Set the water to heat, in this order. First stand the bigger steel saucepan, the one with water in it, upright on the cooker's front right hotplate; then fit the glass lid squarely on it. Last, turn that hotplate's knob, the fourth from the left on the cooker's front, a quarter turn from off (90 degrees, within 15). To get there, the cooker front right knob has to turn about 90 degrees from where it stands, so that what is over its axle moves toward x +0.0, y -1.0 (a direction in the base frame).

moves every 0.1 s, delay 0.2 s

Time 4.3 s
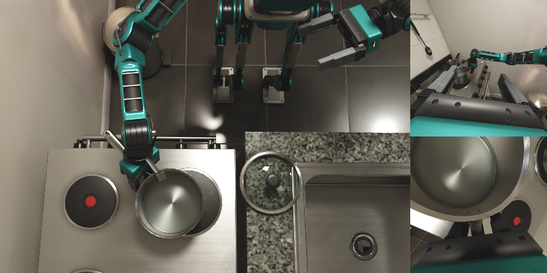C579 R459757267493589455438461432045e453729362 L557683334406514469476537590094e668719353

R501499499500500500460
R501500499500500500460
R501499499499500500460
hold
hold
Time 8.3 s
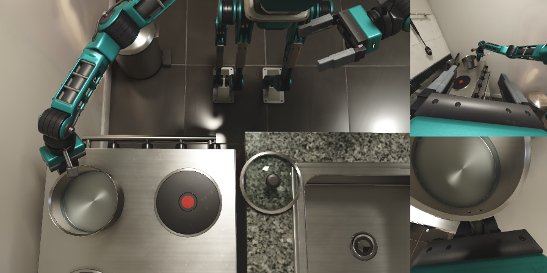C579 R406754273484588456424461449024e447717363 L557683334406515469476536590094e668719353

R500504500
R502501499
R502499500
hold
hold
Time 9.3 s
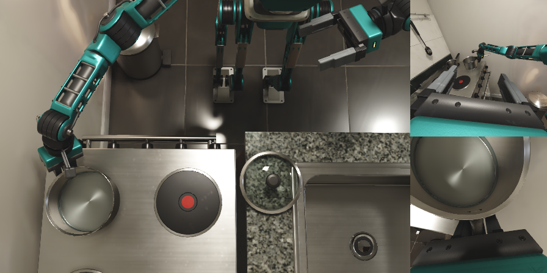C579 R406757273483588456424460449038e447718362 L557683334406514469476537590094e668719353

hold
hold
hold
R501496502
R502490505
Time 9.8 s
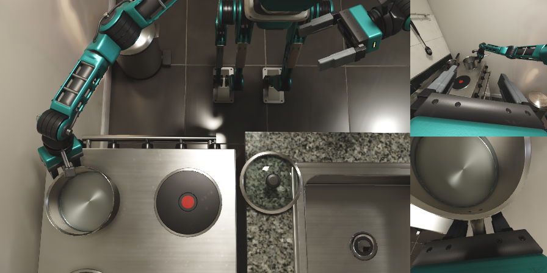C579 R406757273484588456424460449050e447718362 L557683334406514469476536590094e668719353

R503480510
R505471515
R507465518
R510462519e489494516
R518466516500501498500e492496514
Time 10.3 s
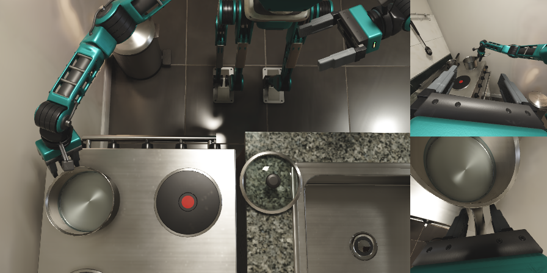C579 R408747278484588456424460449050e442716370 L557683334406514469476537590094e668719353

R527473511499501497500e495500511
R538483504498502496500e498503506
R547490500498503494500e501506502
R552493498498502494500
R553494497498502494500
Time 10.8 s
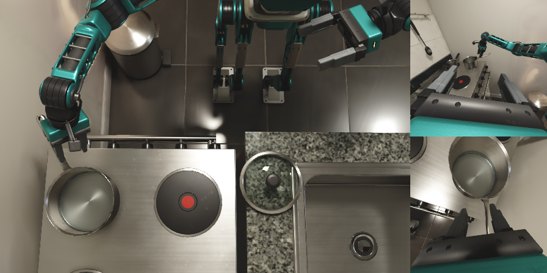C579 R425731284487588454420463453050e440717375 L557683334406514469476537590094e668719353

R553495497498503493500
R553496497498503493518
R553499497497502494500
R553503497497502494500e513515488
R552506497498503494500
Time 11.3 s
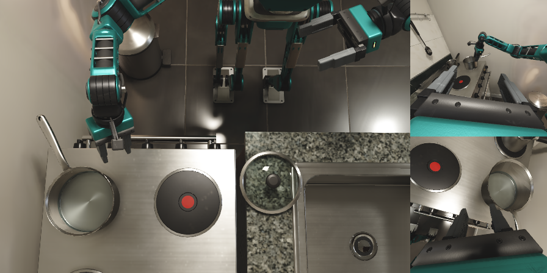C579 R455729283495586450414471458053e443722370 L557683334406514469476536590094e668719353

R552507497498503494500
R552507498497502493500
R552507498497502493500
R553507497498503494500
R553507497498503494500e526515483
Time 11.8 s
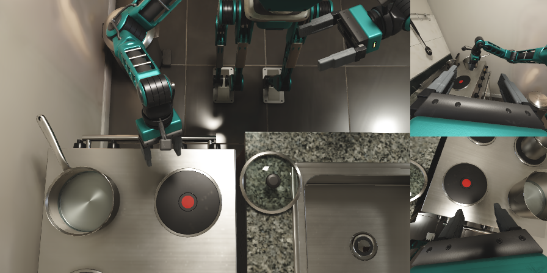C579 R484733282502584446409479464068e452730363 L557683334406514469476537590094e668719353

R552507498497502494500e526514484
R552508498497502494500e519506486
R552507497497503494500e520503485
R552506497498503494500e525505485
R553507498498502494500e523502485
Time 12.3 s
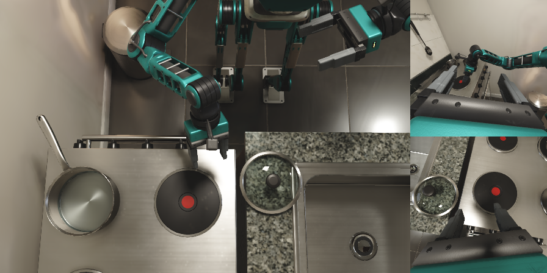C579 R511737280508581442406487470068e465735354 L557683334406514469476536590094e668719353

R552507498497502494500e524502486
R549507497497502494500e527504488
R545506498498502494500e522498488
R535504499498502496500e516496490
R522503499499501497500
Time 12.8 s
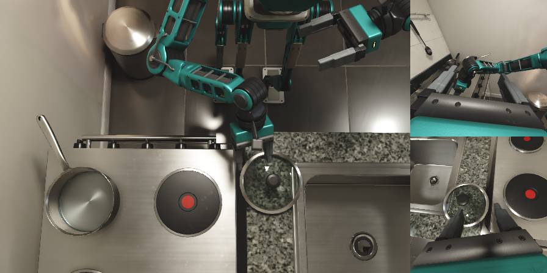C579 R539740279514577438403497475068e479735346 L557683334406514469475536590094e668719353

R511501499
hold
hold
hold
hold
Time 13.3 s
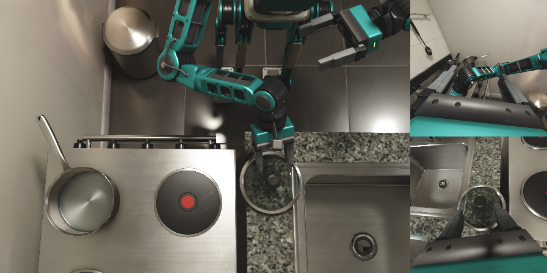C579 R548741279516576436403500476068e483735345 L557683334406514469476537590094e668719353

R500504497500500500492
R501509493
R502515488
R503520484
R504521482
R504520483
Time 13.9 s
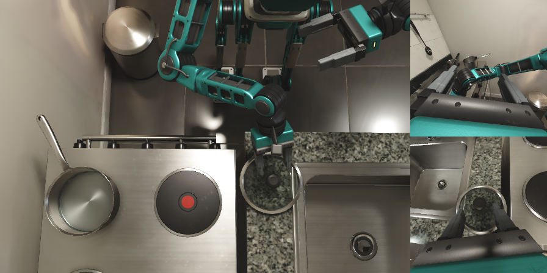C579 R548748273516576437403500476060e484737345 L557683334406514469475537590094e668719353

R503517487
R502512490
R502507494
R501504497
hold
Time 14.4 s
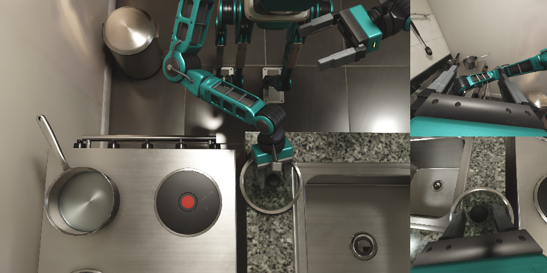C579 R550756267516576437403500476060e487738345 L557683334406514469476537590094e668719353

hold
R500500500500500500460
R500500500500500500460
R500500500500500500460
R500500500500500500460
R500500500500500500460
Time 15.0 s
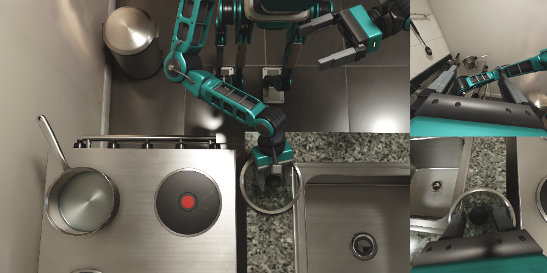C579 R550756266516576436403500476046e487738345 L557683334406514469476537590094e668719353

R500500500500500500490
R500500500500500500490
R500500500500500500490
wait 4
R500497500
R500492500
R499484499
R497479500
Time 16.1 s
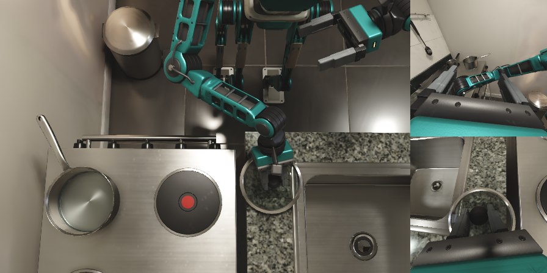C579 R550756266516576437403500476040e487738345 L557683334406514469476536590094e668719353

R494474500
R492473499
R493478499
R496486500
R498492500
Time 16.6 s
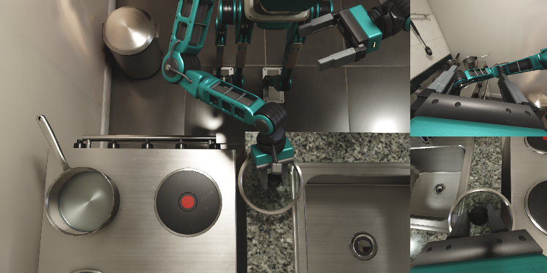C579 R547744266516576437403500476040e486732342 L557683334406514469476537590094e668719353

hold
hold
hold
R494498499500501500500
R486495499500502500500
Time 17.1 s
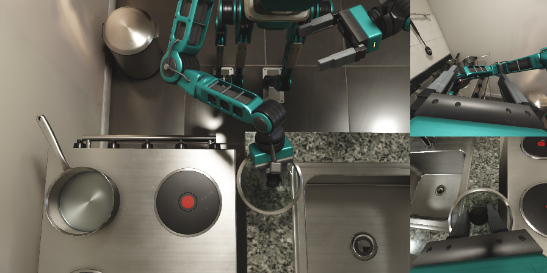C579 R546741266516576437403500476040e485731341 L557683334406514469476536590094e668719353

R475491498499504500500
R465488496499506500500
R457485495500507500500
R451483495500508500500
R448482495500509500500
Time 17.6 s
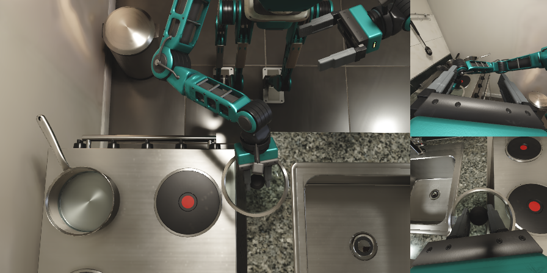C579 R531736264510575435401500484040e477729343 L557683334406514469476536590094e668719353

R448482495500509500500
R449482494500508500500e482492507
R449483494500508500500
R448483495500509501500
R448483495500509501500
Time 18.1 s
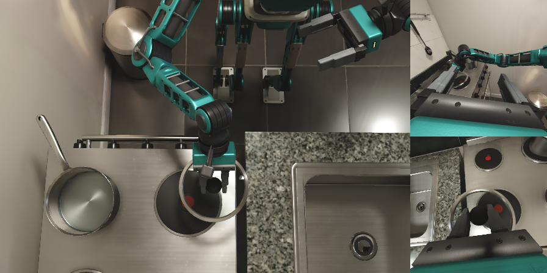C579 R502727261500576435400500501040e466724348 L557683334406514469476536590094e668719353

R449484495499509500500
R448487495499509500500
R447490495500508500500
R447493495500508500500
R447495495500509500500
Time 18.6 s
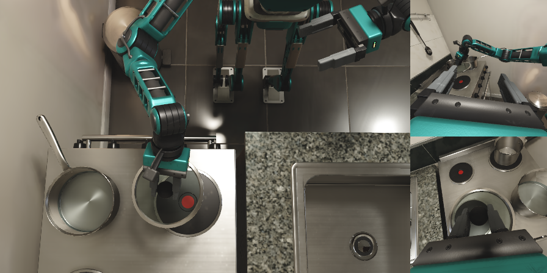C579 R473720258489576436402500517040e457718351 L557683334406514469476536590094e668719352

R446496495500509500500
R447497495499509501500
R449498496499509501500
R452500496500508501500
R454501496501507501500
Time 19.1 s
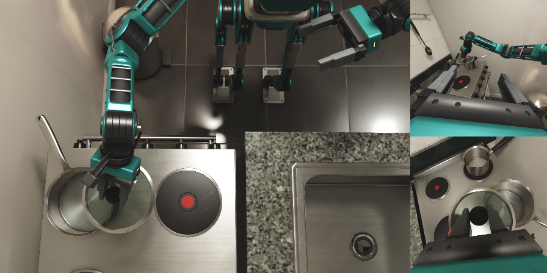C579 R443718255478575438406500534040e453712353 L557683334406514469476536590094e668719352

R460502496501507502500
R467501497500506502500
R478501498500504501500
R487500499500502501500
R494499499
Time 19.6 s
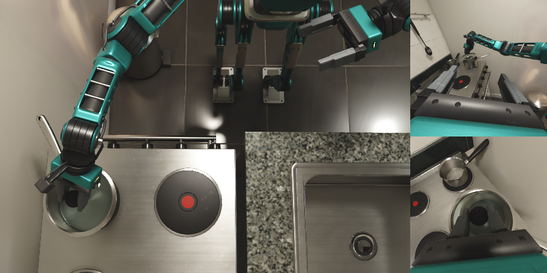C579 R422720253470576442410498544040e454706351 L557683334406514469476536590094e668719352

hold
hold
hold
hold
R501503500
R501506500
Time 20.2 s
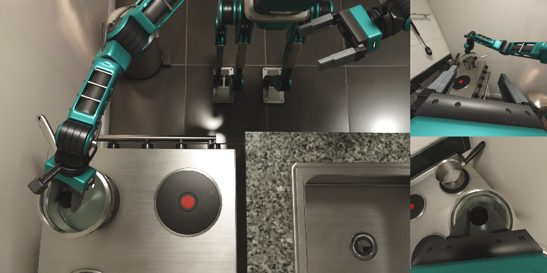C579 R421720253469576442411497545040e455706350 L557683334406514469476536590094e668719352

R500511500
R500514499
R500514499
R500512500
R500510501
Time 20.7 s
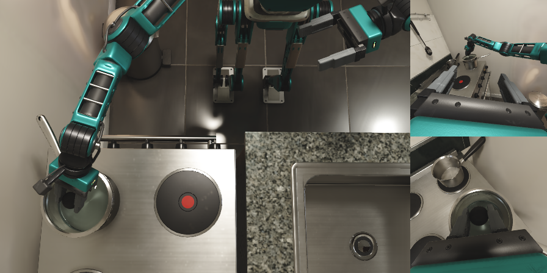C579 R421727252469576442411497545040e454709351 L557683334406514469476536590094e668719352

R501507500
R501505500
R501503500
R500502501500500500500
R500502500
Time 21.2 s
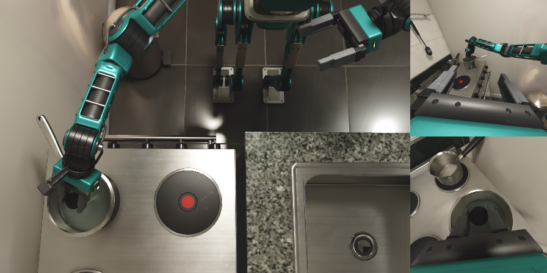C579 R421730252469575442411498545040e454711352 L557683334406514469476537590094e668719352

hold
hold
R500502500501500501520
hold
hold
R500501500
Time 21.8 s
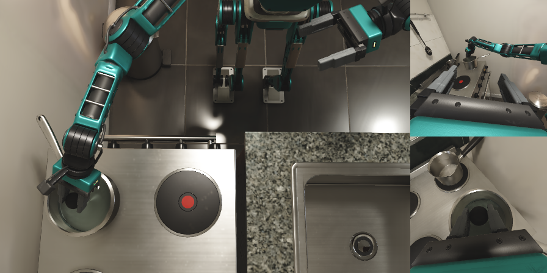C579 R421731252469576442411498545049e454711352 L557683334406514469476536590094e668719353

hold
R500500500
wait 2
R501496502e501503501
R503492506
R506487511499500500500
